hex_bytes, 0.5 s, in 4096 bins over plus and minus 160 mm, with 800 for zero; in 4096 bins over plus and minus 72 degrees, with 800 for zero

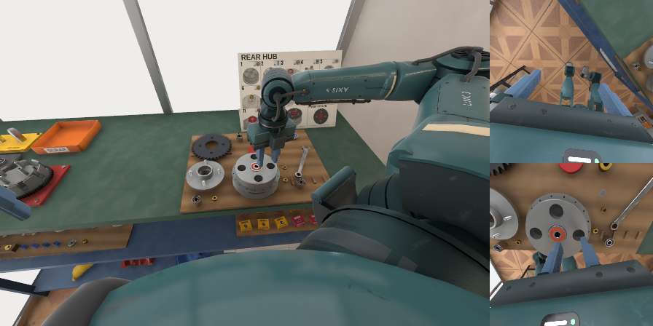R 65 372 364, 0 100 0, 93 0 36, 35. L -353 224 86, 0 100 0, 79 0 62, 110. Base. Head -38 47. Camera 484, 0 73 69, 100 0 0

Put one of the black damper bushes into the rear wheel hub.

593C22971800800800AE4800800800800800800000800800800800800
